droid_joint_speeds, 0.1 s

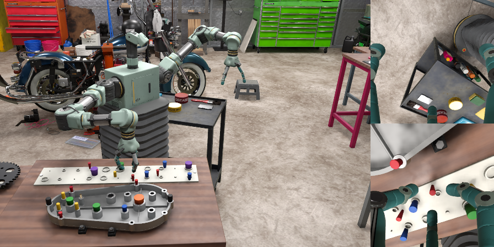R joints 87 67 -82 104 -130 117 7, 454 -402 1090, 1 -1 -100, -99 17 -1, 48, tips 0 -32 146, 28 16 147, -27 16 147. L joints -16 129 22 94 -87 107 -107, 413 435 1300, 0 0 -100, 0 -100 0, 142, tips 0 82 147, 71 -41 147, -71 -41 147. Torso joints 481. Base. Camera 1482 -1204 1909, -59 68 -42, 75 66 1

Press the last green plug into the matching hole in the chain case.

[-0.16, 0.34, 0.13, 0.87, 0.08, -0.05, 0.56, 0.66, 0.000, 0.000, 0.000, 0.000, 0.000, 0.000, 0.000, 0.000, 0.000, -0.01, 0.00, 0.00, -0.01, 0.00, 0.00, 0.00, 0.00, 0.000, 0.000, 0.000, 0.000, 0.000, 0.000, 0.000, 0.000, 0.000, 0.000, 0.000, 0.000, 0.00]
